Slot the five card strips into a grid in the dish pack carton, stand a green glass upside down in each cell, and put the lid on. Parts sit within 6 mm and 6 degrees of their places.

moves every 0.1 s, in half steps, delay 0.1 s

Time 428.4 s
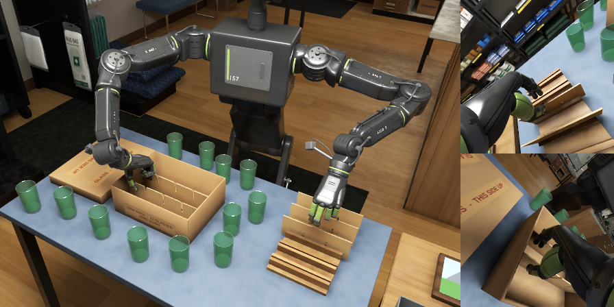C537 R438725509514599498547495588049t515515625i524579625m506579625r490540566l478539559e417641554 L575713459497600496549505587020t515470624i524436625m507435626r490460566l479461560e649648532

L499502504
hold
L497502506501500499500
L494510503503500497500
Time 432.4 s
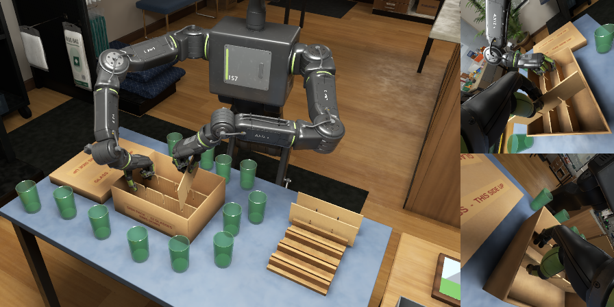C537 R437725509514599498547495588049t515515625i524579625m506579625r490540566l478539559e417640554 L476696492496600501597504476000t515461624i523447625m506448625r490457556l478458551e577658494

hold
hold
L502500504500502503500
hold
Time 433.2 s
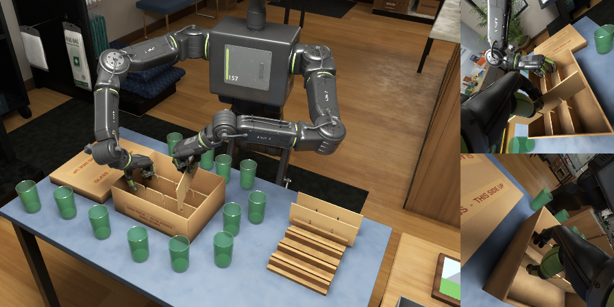C537 R438725509514599498547495588049t515515625i524579625m506579625r490540566l478539559e417640554 L476696492491600501596509474000t515461624i523447625m506448625r490457556l478458551e579661495

L503512503500502506500
L503518503
L504522504
L504524504
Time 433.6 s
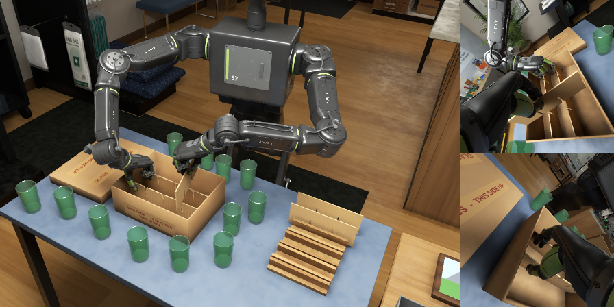C537 R438725509514599498547495588049t515515625i524579625m506579625r490540566l478539559e417640554 L476698492488599502595512473000t515461624i523447625m506448625r490457556l478458551e580663496

L503520503
L502514504
L502508504
hold
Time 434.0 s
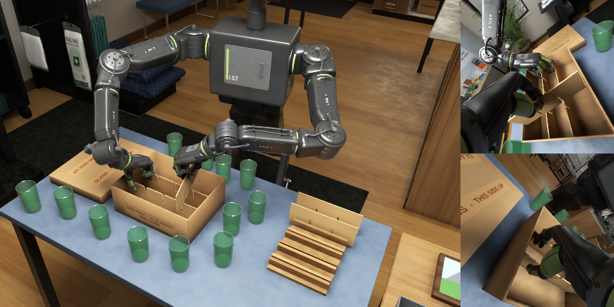C537 R438725509514599498547495588049t515515625i524579625m506579625r490540566l478539559e417640554 L476703492488599502595512473000t515461624i523447625m506448625r490457556l478458551e580665496

hold
hold
L504500504500506500500
L504500504500514500500
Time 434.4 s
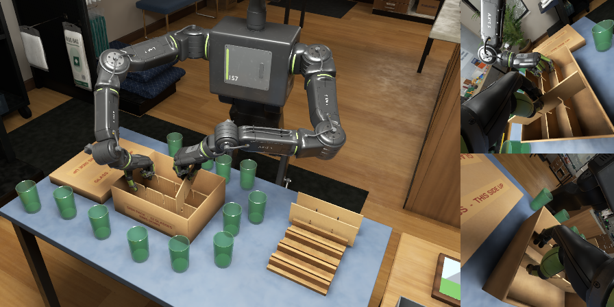C537 R438725509514599498547495588049t515515625i524579625m506579625r490540566l478539559e417640554 L476703492488599503595512471000t515461624i523447625m506448625r490457556l478458551e580665496

L502500504500520500500
L502502504500522500500
L503502503500520500500
L503502503499518499500
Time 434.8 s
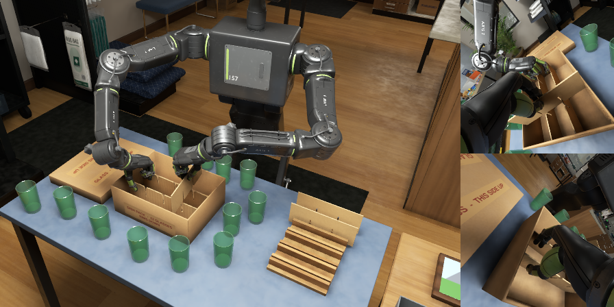C537 R437725509514599498547495588049t515515625i524579625m506579625r490540566l478539559e417640554 L476703492489599504589512457000t515461624i523447625m506448625r490457556l478458551e576666497

L503502503499514499500
L503502503500510500500
L504502504500508500500
L504502504500506500500
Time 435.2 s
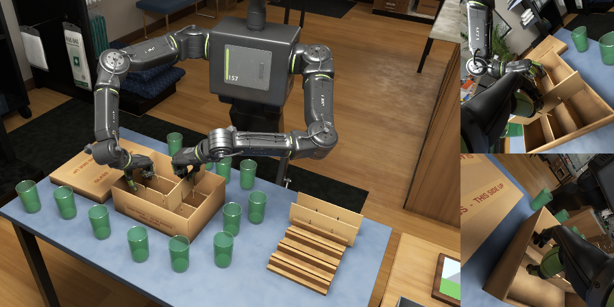C537 R438725509514599498547495588049t515515625i524579625m506579625r490540566l478539559e417640554 L476704492490599505586511449000t515461624i523447625m506448625r490457556l478458551e574666497

L503500503499504501500
L503500503
hold
Lt500490496i499504498
hold
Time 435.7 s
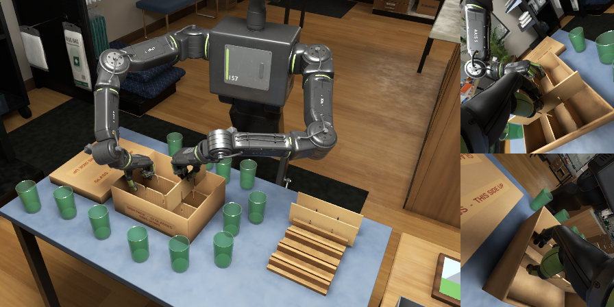C537 R437725509514599498547495588049t515515625i524579625m506579625r490540566l478539559e417640554 L476704492489599505584512447000t515461624i523447625m506448625r490457556l478458551e574666497

hold
hold
L504500501
hold
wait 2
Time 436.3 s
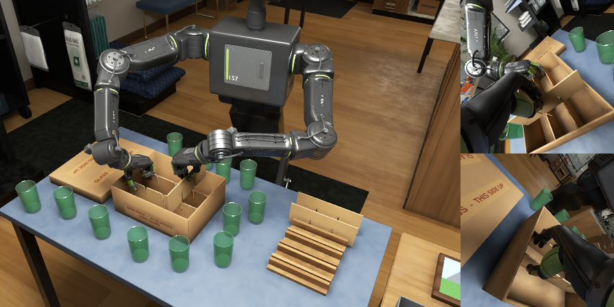C537 R437725509514599498547495588049t515515625i524579625m506579625r490540566l478539559e417640554 L476704492489599505584512447000t515461623i523447625m506448625r490457556l478458551e574666497

hold
L503504503499502501500
L503506503
L503508506499502501500
L504516504
L503526503499500501500
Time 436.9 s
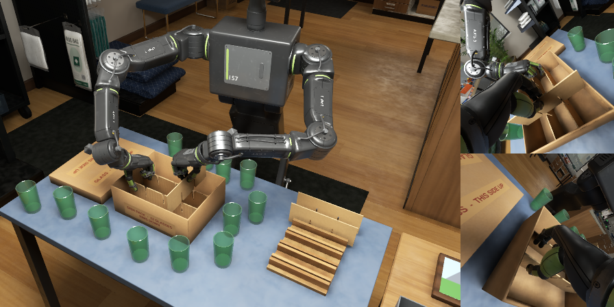C537 R437725509514599498547495588049t515515625i524579625m506579625r490540566l478539559e417640554 L476705492488599504583512446000t515461623i523447625m506448625r490457556l478458551e574667497

L503532503
L504534504
L504534504
L503532503e475510506
